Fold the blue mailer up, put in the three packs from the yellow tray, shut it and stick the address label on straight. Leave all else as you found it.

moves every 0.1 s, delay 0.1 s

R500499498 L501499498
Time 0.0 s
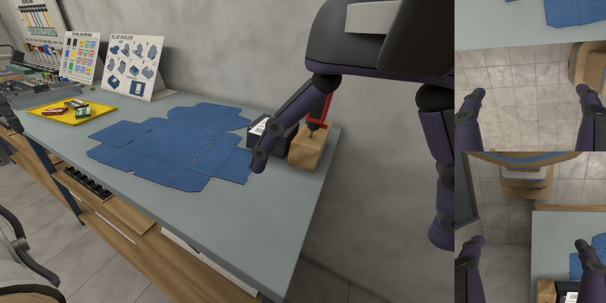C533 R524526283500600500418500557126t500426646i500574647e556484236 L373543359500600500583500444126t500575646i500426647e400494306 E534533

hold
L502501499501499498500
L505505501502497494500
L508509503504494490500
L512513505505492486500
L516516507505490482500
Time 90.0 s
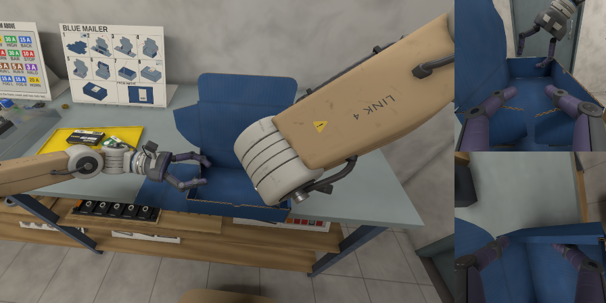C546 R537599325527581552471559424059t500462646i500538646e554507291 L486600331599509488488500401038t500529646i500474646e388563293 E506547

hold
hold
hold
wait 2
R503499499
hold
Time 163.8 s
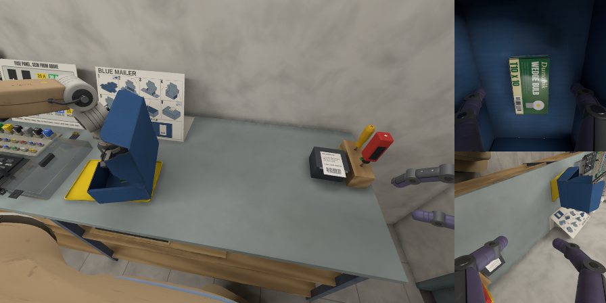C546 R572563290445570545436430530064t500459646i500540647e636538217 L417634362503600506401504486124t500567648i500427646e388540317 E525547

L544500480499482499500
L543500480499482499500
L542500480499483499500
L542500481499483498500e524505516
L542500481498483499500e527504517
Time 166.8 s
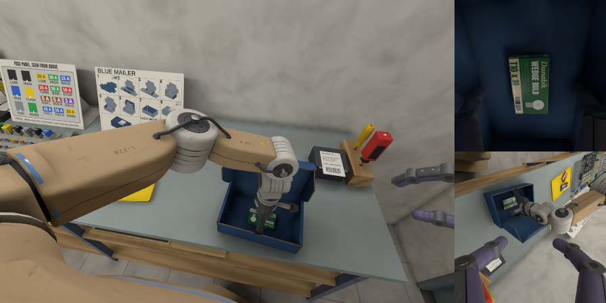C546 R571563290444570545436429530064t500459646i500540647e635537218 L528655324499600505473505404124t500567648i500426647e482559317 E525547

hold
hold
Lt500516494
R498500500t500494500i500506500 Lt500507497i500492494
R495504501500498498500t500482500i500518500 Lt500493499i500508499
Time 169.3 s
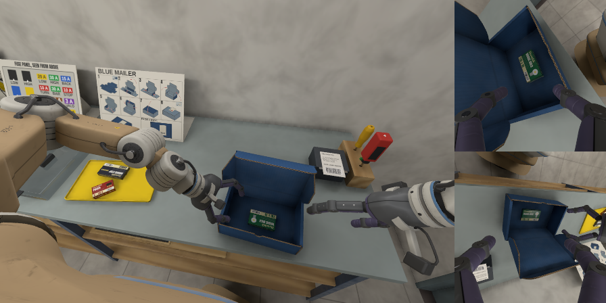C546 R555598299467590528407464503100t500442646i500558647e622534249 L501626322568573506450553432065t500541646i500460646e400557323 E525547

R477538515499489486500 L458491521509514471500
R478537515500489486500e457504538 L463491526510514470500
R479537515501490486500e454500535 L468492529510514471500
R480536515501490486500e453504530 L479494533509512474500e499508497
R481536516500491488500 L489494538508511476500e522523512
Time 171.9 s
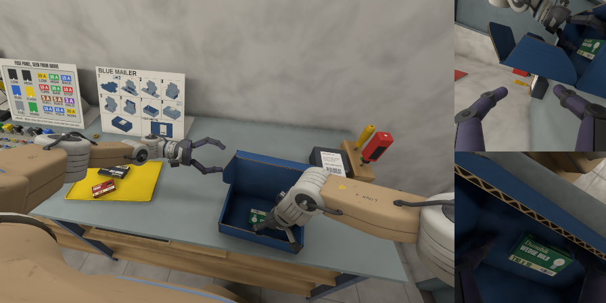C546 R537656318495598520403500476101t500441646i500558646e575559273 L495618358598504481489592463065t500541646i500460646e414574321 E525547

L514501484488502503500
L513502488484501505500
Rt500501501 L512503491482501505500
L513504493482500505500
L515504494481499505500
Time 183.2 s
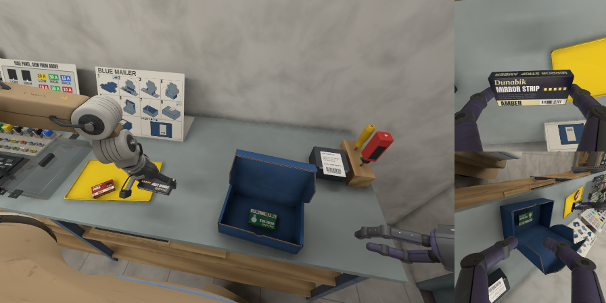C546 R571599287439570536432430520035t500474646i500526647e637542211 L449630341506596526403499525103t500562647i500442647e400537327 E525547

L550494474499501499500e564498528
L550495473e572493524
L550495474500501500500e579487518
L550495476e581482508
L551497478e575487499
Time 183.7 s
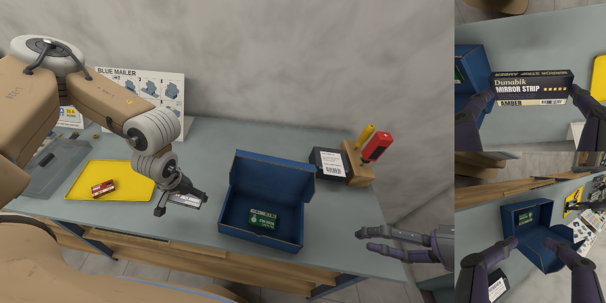C546 R571600287438570536432430520035t500474646i500526647e637542210 L474628328506597525404500526103t500562647i500442647e437533337 E525547

L552498479e567492492
L553499481499501499500e563493486
L553500483e555495483
L552501488500501499500e548500481
L551503492500501499500
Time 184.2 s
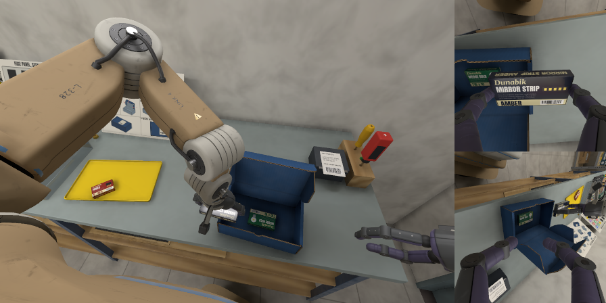C546 R571599286438570536432430520035t500474646i500526647e636542210 L501628319507597525404500527103t500562647i500442647e468529330 E525547

L548506498
R498498500 L546509503
L538514507
L530519509
L519526509
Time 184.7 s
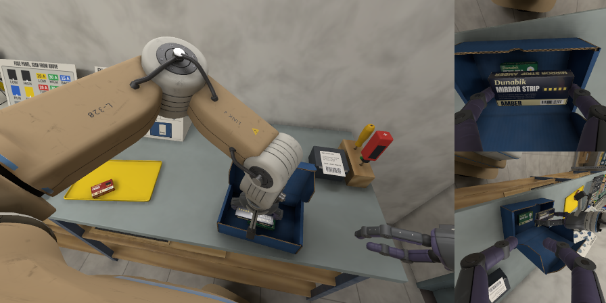C546 R571599287438570537432430520035t500474646i500526647e636542211 L523632319507597525404500527103t500562647i500442647e480534323 E525547

L509530509
L502530508
L500527506e499526496
L499521503e497524497
L498516502e498519497
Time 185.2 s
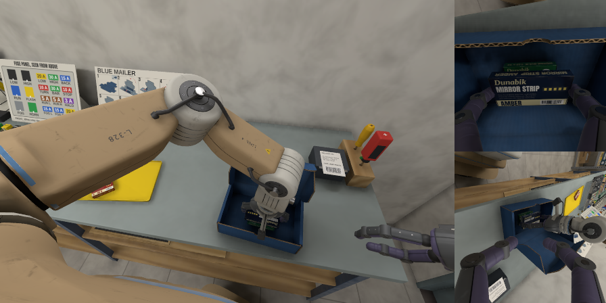C546 R571599287438570536432430520035t500474646i500526647e636542211 L529648323507597525404500527103t500562647i500442647e483549319 E525547

L498508501
L498502500
hold
hold
hold
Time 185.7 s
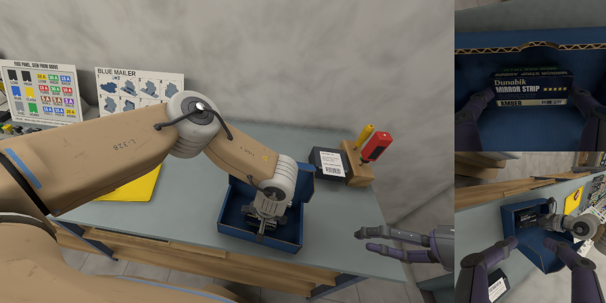C546 R571599287438570537432430520035t500474646i500526647e636542211 L529651324507597525404500528103t500562647i500442647e483551319 E525547

hold
L497499500
L496499500
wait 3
Lt500488502i500518501
Lt500497501i500504501
Lt500502500i500499500
Lt500503500i500497500
Lt500506500i500494500
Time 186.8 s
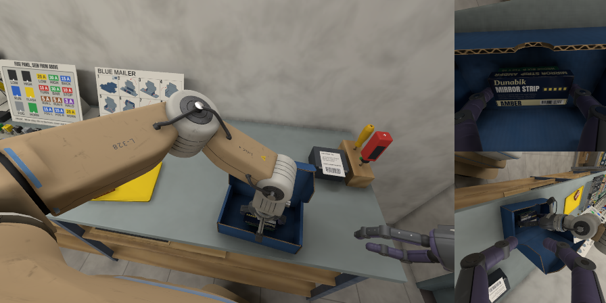C546 R571599287438570536432430520035t500474646i500526647e636542211 L529651324507597525404500528106t500563647i500440647e482551319 E525547

Lt500506499i500492500
Lt500503500i500494500
hold
Lt500499500
hold
L498499500i500501500
hold
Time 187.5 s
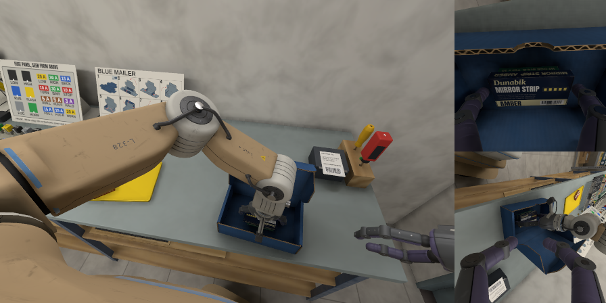C546 R571599287438570536432430520035t500474646i500526647e636542211 L529652324507597525404500528120t500569646i500432647e482551319 E525547

L498496499
L499488498
L498479497
L497470495
L493464493
L484463492
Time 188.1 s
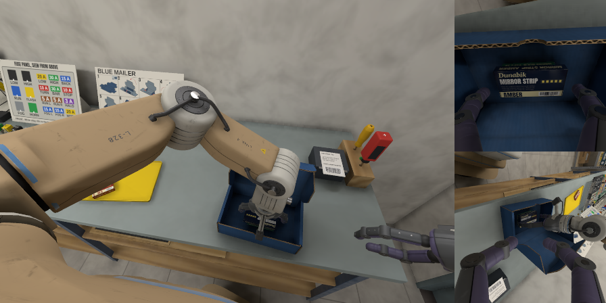C546 R571599287438570536432429520035t500474646i500526647e636542211 L528643322508597525404501528119t500569646i500433647e481544322 E525547

L474467492e485474513
L461474494e481470514
L458482496e480476513
L471491497
hold
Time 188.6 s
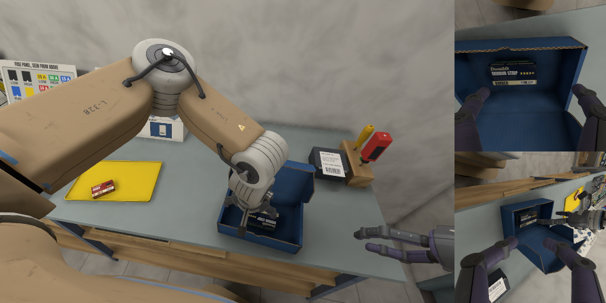C546 R571599287438570536432429520035t500474646i500526647e636542211 L515630320508596525404501528119t500569646i500433647e473533328 E525547

hold
hold
hold
L476496503499503501500t500498500i500502500
L455494506498507502500t500488500i500512500
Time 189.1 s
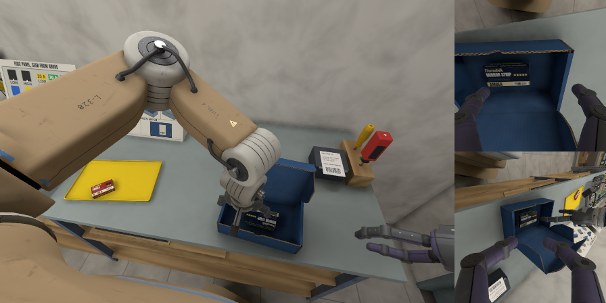C546 R571599287438570537432429520035t500474646i500526647e636542211 L512629320507597525404500528119t500569646i500433647e472532328 E525547

L444495511497510502500
L444498513496512503500t500491500i500511500
L444500515496512503500t500495500i500511500e438494511
L446500515496512503500t500496500i500512500e437497506
L448501515497510503500t500495500i500510500e436500500
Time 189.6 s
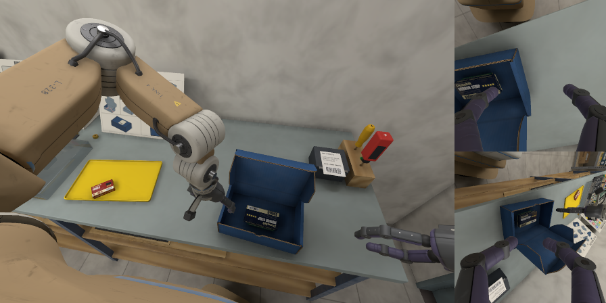C546 R571599286438570536432430520035t500474646i500526647e637542210 L485628326508598518411499545089t500555646i500449647e439529337 E525547

L447502515498509502500t500493500i500505500e434501494
L448504514498508502500t500492500i500503500e436506488
L449502515498507502500t500502500i500503500e438510483
L449503516497507502500t500497500i500512499e443509479
L450503516498508502500i500501500
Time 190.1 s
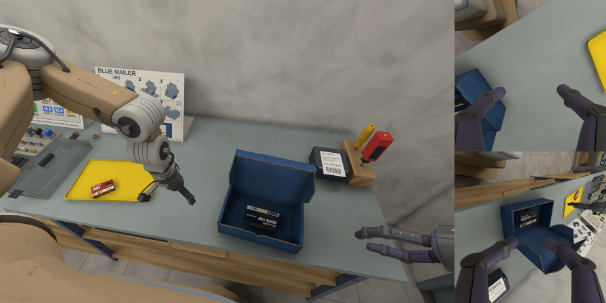C546 R571599287438570536432430520035t500474646i500526647e637542210 L461630333507599513418498557074t500547646i500457647e412532333 E525547

L450503515498508502500t500495500i500498500e455507474
L449503515498508502500t500497500e459508473
L450502515498508502500i500497500
L450502515498508503500
L449503515498508503500
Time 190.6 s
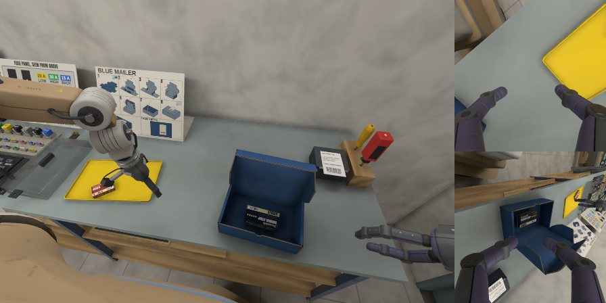C546 R571599287438570536432430520035t500474646i500526647e637542211 L434632342505600507428499569069t500544646i500458647e387535316 E525547

L450503514499508502500
L451503514499508502500
L450502515498508502500
L451502515498508503500
L451502515499508503500
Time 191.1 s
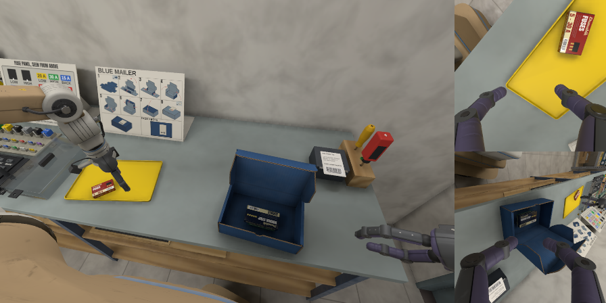C546 R572599287438570536432430520035t500474646i500526647e637542211 L410634350503600503437500578069t500544646i500458647e381536310 E525547

L451503514499507503500
L454502513498507502500
L471500508499505502500
hold
hold
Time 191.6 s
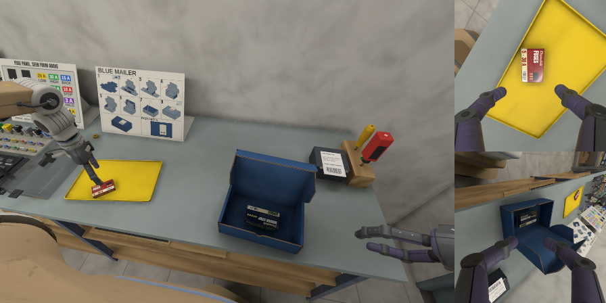C546 R572599287439570536432430520035t500474646i500526647e637542210 L387636357501600499447501585069t500544646i500458647e382537311 E525547

L501498499
hold
hold
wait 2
L502498498
L503498498
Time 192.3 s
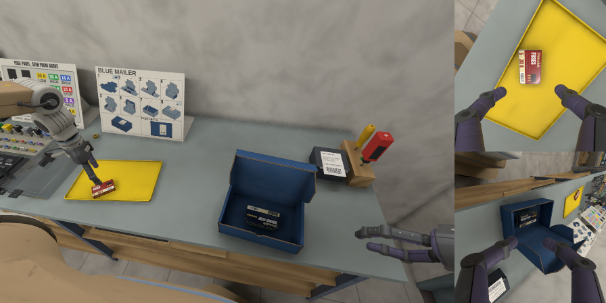C546 R572599287438570536432430520035t500474646i500526647e637542210 L387636357500600500447500585069t500544646i500458647e382537311 E525547

hold
hold
hold
L500512499500501500500t500499500i500502500
L499526500500502500500t500495499i500507499
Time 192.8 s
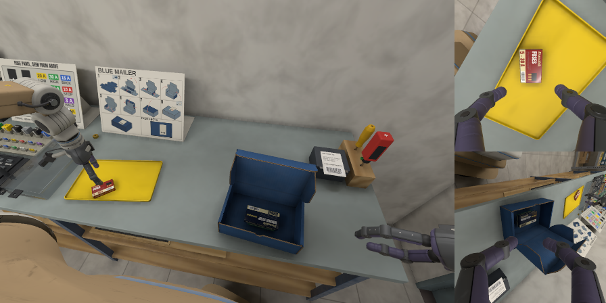C546 R572599287438570536432430520035t500474646i500526647e637542211 L388637357500600500448500585069t500543646i500458647e382538312 E525547

L498531500500503500500t500500499i500501500
L498529500t500501500
L499522499501501500500t500502500
L499517499
L500513499i500499500
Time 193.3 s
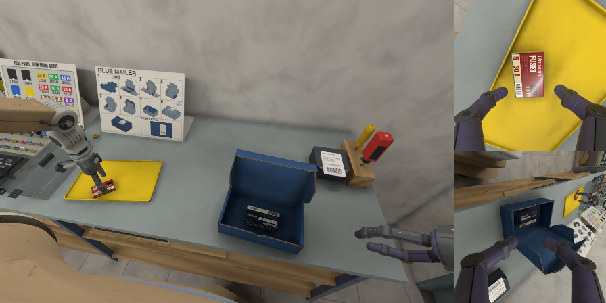C546 R572599287439570536432430520035t500474646i500526647e637542210 L387651358500600499450500587067t500543646i500459647e388543316 E525547

L500512498
L501506498
L501501499
hold
hold
Lt500494500i500506500
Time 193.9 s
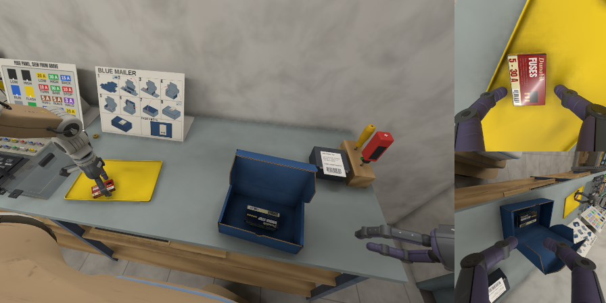C546 R572599287438570536432430520035t500474646i500526647e637542210 L387655358500600500450500587067t500543646i500459647e389546317 E525547

Lt500488500i500512500
Lt500488500i500512500
Li500507500
Lt500496500i500507499
Lt500490498i500516496
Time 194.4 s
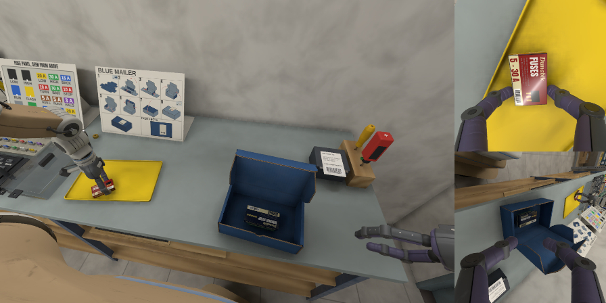C546 R572599287438570536432430520035t500474646i500526647e637542210 L387655358500600500450500587045t500531646i500469647e389546317 E525547

Lt500484495i500525492
Lt500484495
Lt500482495i500525492
hold
hold
L500489498
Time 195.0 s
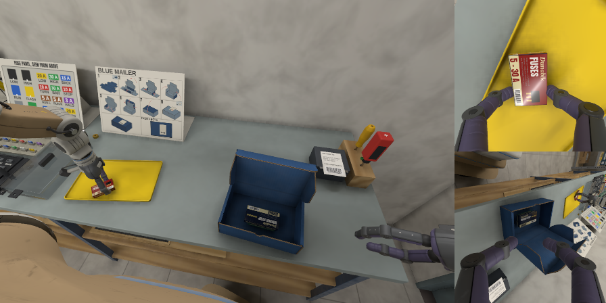C546 R572599287438570536432430520035t500474646i500526647e637542210 L387655358500600500450500587042t500529645i500471646e389546317 E525547

L500479498
L501469499500498500500
L503464498500496500500
L509462496500494499500
L518466493500492499500
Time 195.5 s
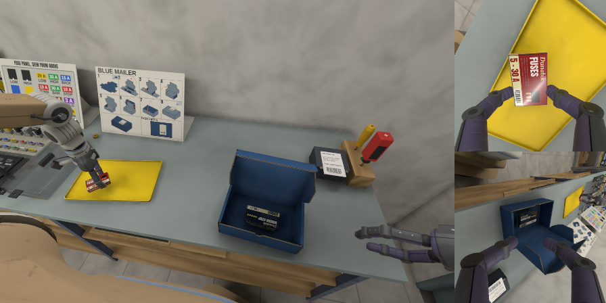C546 R572599287438570536432430520035t500474646i500526647e637542210 L388641357500600501446500584042t500529645i500471646e383539312 E525547

L531474488500492499500
L542483484501491500500
L549490482501491500500
L552493482500491499500
L553494481500492498500
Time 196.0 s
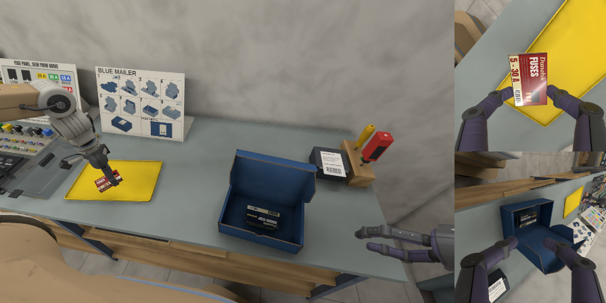C546 R572599287438570536432430520035t500474646i500526647e637542211 L409633350500600503434498575042t500529645i500471646e381537310 E525547

L554494480500491498500
L552494480500491499500
L553494480500491499500e524497525
L554494480500491499500
L553494481500491499500
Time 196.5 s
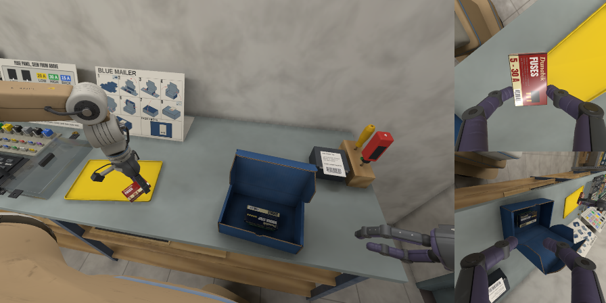C546 R572599287438570536432430520035t500474646i500526647e637542211 L433631341501600504424498565042t500529645i500471646e388537317 E525547

L552494481500491499500
L553494480501491498500
L554494480501491498500
L553494480500492499500e555493524
L552494481500491499500e560489520
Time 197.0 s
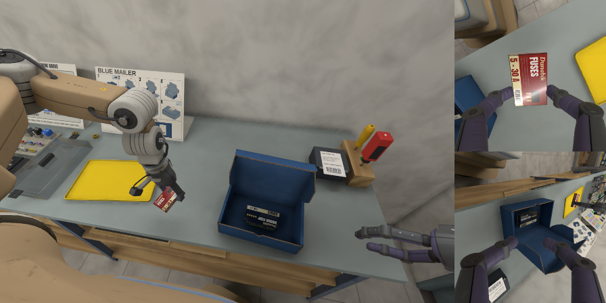C546 R571599287438570536432430520035t500474646i500526647e637542211 L460629332502600506415499552042t500529645i500471646e408537331 E525547

L552494481501491499500e562491515
L552496481501491499500e562495509
L553497482500491499500e564492502
L554498483500491499500e563494497
L553500483501492499500
